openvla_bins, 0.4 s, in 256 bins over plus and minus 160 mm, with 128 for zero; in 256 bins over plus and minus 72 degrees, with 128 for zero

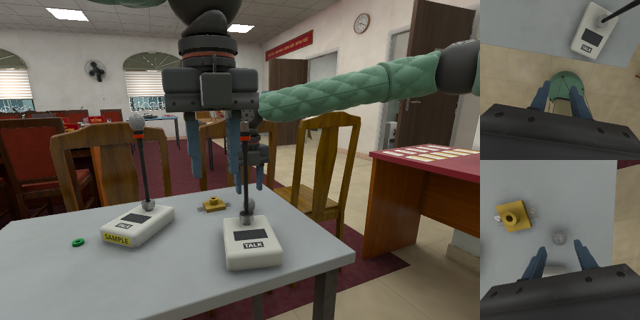R 27 79 661, 3 97 25, 93 -12 34, 54. L -33 8 308, 3 97 24, 96 -10 27, 38. Camera 316, -3 -97 -25

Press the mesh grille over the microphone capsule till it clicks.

128 151 136 128 128 128 118 128 128 128 128 128 128 88
